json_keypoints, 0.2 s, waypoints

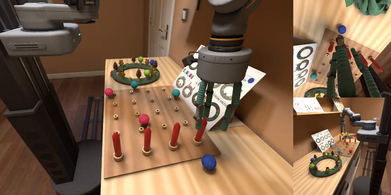R 556 -434 186, 9 -9 -99, -37 -93 5, 60. Base. Camera 309 -669 457, 20 80 -56, 97 -23 3
{"arm": {"points": [545.8, -422.9, 304.9, 571.1, -396.7, 183.8, 541.2, -470.9, 188.0]}, "base": [0.0, 0.0, 0.000]}

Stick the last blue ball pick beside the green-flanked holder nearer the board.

{"arm": {"points": [543.2, -452.5, 270.6, 571.0, -428.0, 149.7, 539.7, -501.7, 154.1]}, "base": [0.0, 0.2, 0.000]}
